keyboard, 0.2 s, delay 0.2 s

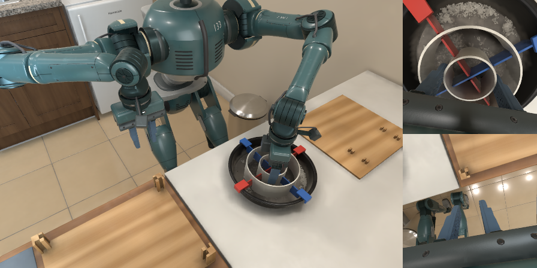R -141 496 484, 1 100 0, -86 1 -50, 34. L 207 616 491, 0 100 2, -18 1 -98, 78. Base. Camera 663, 0 70 71, 100 -1 0

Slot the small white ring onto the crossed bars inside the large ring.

L> z14
